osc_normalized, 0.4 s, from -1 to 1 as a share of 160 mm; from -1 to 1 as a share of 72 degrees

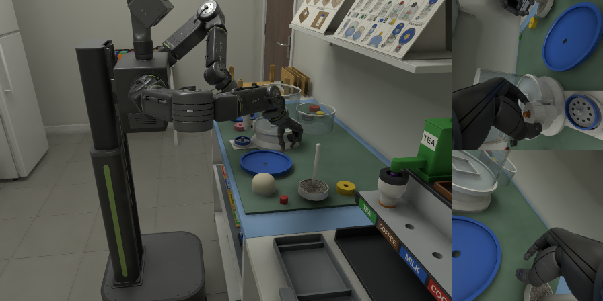R 502 -258 130, 0 0 -100, 95 32 0, 9, tips 13 24 105, 13 55 105, 6 36 62, -8 34 55, -18 34 49. L 419 26 145, 27 39 -88, -81 59 1, 20, tips 13 -16 104, 13 -61 105, 6 -36 60, -8 -34 54, -18 -33 49. Base. Camera 173 -1239 603, 12 89 -43, 99 -13 -1

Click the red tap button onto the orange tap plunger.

[-0.001, 0.005, 0.002, 0.000, 0.000, 0.000, 0.77, 0.000, 0.000, 0.000, 0.000, 0.000, 0.000, 0.000, 0.000, 0.000, 0.000, 0.000, 0.000, 0.000, 0.000, 0.000, -0.005, 0.009, -0.004, 0.000, 0.002, -0.565, 0.90, -0.003, -0.008, -0.001, -0.004, 0.011, -0.003, 0.000, 0.000, -0.016, 0.000, 0.000, -0.017, 0.004, 0.000, -0.008, 0.000, 0.000, 0.000]
